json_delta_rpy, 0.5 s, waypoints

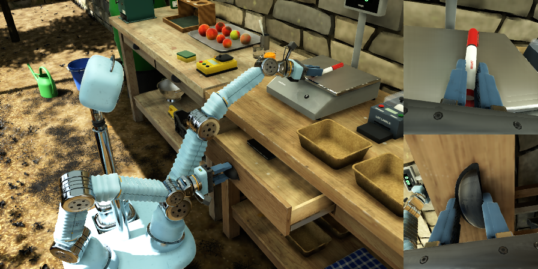R 198 372 48, 0 100 0, 0 0 -100, 33. L 111 844 290, 23 95 -22, 97 -24 0, 16. Camera 1156 -188 906, -76 37 -53, 47 88 -6

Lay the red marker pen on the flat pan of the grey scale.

{"right": {"position": {"x": 1.3, "y": 2.1, "z": 1.4}, "grip": 0.00}, "left": {"position": {"x": 1.0, "y": 2.9, "z": -7.7}, "rotation": {"roll": 0.1, "pitch": 0.1, "yaw": 0.1}, "grip": 0.14}}
